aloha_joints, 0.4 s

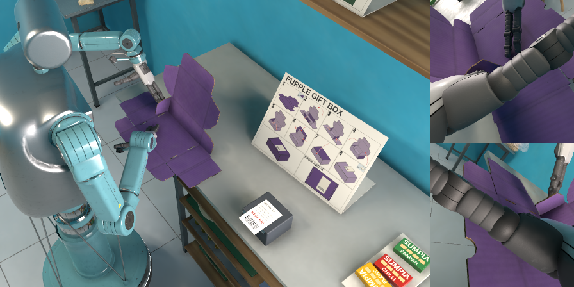R joints 8 14 -44 116 14 -66 -6, 336 3 773, 4 3 -100, 60 80 5, 96, tips 122 1 31, 29 149 90, 6 161 91. L joints 43 49 -44 104 71 -78 -34, 437 249 854, -7 25 -97, -29 92 26, 96, tips 122 -1 31, 29 -149 89, 5 -154 102. Torso joints 311. Base. Camera -55 -1107 2091, 35 57 -74, 85 -53 -1
[0.750, 0.863, -0.773, 1.814, 1.235, -1.368, -0.594, 1.00, 0.122, -0.001, 0.031, 0.029, -0.149, 0.089, 0.005, -0.154, 0.102, 0.140, 0.252, -0.770, 2.018, 0.247, -1.153, -0.096, 1.00, 0.122, 0.001, 0.031, 0.029, 0.149, 0.090, 0.006, 0.161, 0.091, 0.311, 0.000, 0.000, 0.000]

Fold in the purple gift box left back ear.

[0.783, 0.728, -0.835, 1.769, 1.143, -1.374, -0.525, 1.00, 0.122, 0.000, 0.031, 0.027, -0.144, 0.096, 0.005, -0.156, 0.099, 0.172, 0.221, -0.786, 1.953, 0.242, -1.265, -0.086, 1.00, 0.122, 0.000, 0.031, 0.032, 0.134, 0.106, 0.011, 0.147, 0.109, 0.310, 0.000, 0.000, 0.000]
